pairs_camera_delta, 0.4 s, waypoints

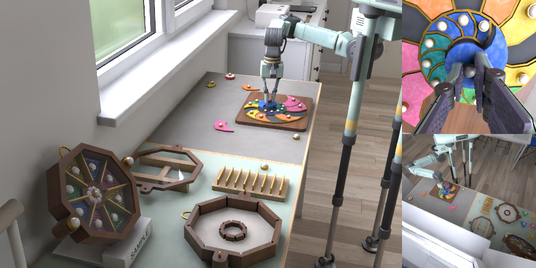R 273 -142 1812, 1 89 45, -100 -3 7, 12. Base. Camera 756, 0 -89 -45

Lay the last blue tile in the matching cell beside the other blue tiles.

position x=+0 y=+11 z=+6 rotation rx=+0.1 ry=-0.1 rz=+0.2 grip=-12 | base forward=+0 left=+0 turn_left=+0.0
